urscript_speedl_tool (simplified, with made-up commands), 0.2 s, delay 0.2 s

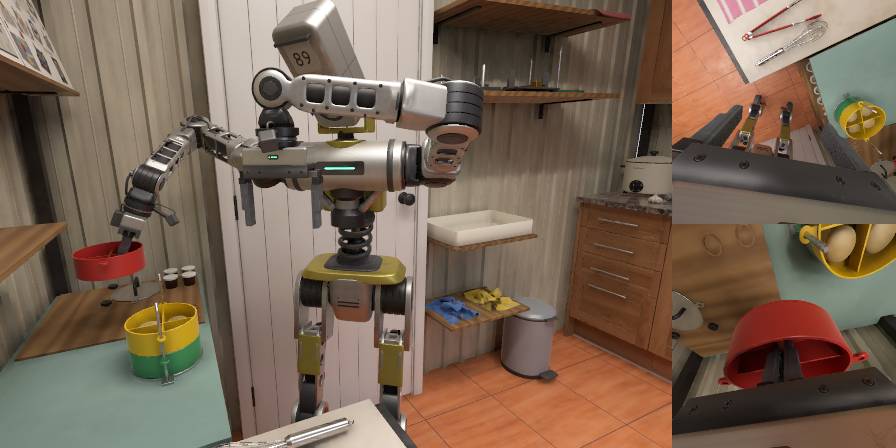R -540 284 878, -39 91 -16, 39 1 -92, 3. L -94 140 622, 0 100 0, -97 0 24, 110. Base. Camera 503, -1 23 97, 100 3 0

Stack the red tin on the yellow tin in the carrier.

right: speedl(in_tool([0.060, 0.180, -0.135, 0.00, 0.00, 0.00]), a=5)
right: rq_move(255)
left: speedl(in_tool([0.000, 0.000, 0.000, 0.00, 0.00, 0.00]), a=5)
left: rq_move(0)
set_base([0.000, 0.000, 0.00])
